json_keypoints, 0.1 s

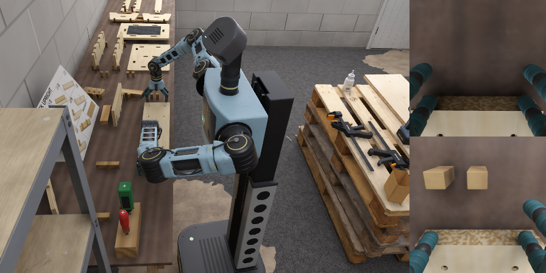R 250 -662 31, 1 -1 -100, -99 13 -1, 112, tips 19 -86 120, 19 52 131, -19 52 131, -19 -52 132. L 323 -119 31, 2 11 -99, 99 -13 0, 88, tips 19 52 131, 19 -52 131, -19 -52 131, -19 52 131. Base. Camera 356 924 1105, -18 -74 -65, -98 20 5
{"right": {"points": [248.6, -660.3, 151.4, 315.5, -670.4, 32.4, 185.0, -652.7, 30.5], "thumb": [18.6, -85.8, 120.4], "index": [18.6, 52.1, 131.4], "middle": [-18.6, 51.9, 131.3], "ring": [-18.6, -51.8, 132.1]}, "left": {"points": [320.6, -131.8, 150.0, 376.2, -126.1, 31.0, 269.5, -111.7, 30.5], "thumb": [18.6, 51.9, 130.9], "index": [18.6, -52.0, 131.3], "middle": [-18.6, -52.3, 131.0], "ring": [-18.6, 51.9, 130.9]}, "base": [0.0, 0.0, 0.000]}

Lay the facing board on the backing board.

{"right": {"points": [249.4, -655.8, 150.4, 316.6, -663.7, 31.4, 186.0, -647.1, 29.4], "thumb": [18.6, -85.9, 119.8], "index": [18.6, 51.8, 131.4], "middle": [-18.6, 51.5, 131.3], "ring": [-18.6, -50.3, 132.5]}, "left": {"points": [319.5, -134.7, 150.6, 375.1, -130.3, 31.4, 267.9, -116.6, 30.9], "thumb": [18.6, 52.1, 130.9], "index": [18.6, -52.4, 131.3], "middle": [-18.6, -52.9, 130.7], "ring": [-18.6, 53.4, 130.5]}, "base": [0.0, 0.1, 0.000]}
